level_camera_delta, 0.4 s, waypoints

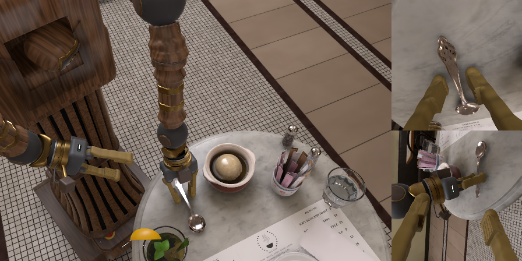R -158 704 389, 88 47 6, -47 88 -3, 71. L -8 846 387, 13 95 -30, 91 0 41, 26. Camera 863, 2 82 58, 100 -3 0

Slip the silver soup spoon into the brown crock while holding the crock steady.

R500500500 L500504499500501500490
